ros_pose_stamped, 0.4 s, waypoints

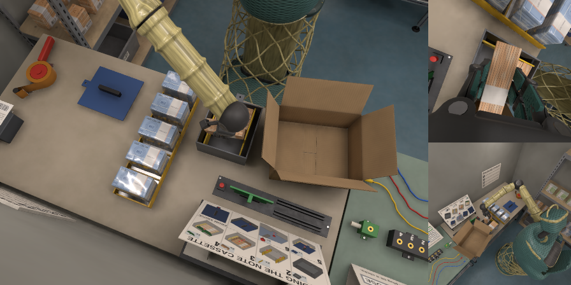R 663 10 203, -20 -21 -96, -95 -18 24, 44. Base. Camera 1053 153 1207, -31 -14 -94, -37 93 -2
pose: {position: {x: 0.6625, y: 0.0097, z: 0.2033}, orientation: {x: 0.767, y: -0.625, z: -0.011, w: 0.148}}
gripper: {position: 0.0435}
base: {forward: 0.0000, left: 0.0000, turn_left: 0.000}

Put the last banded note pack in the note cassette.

pose: {position: {x: 0.6497, y: 0.0116, z: 0.1958}, orientation: {x: 0.726, y: -0.670, z: -0.022, w: 0.154}}
gripper: {position: 0.0338}
base: {forward: 0.0005, left: 0.0000, turn_left: 0.000}
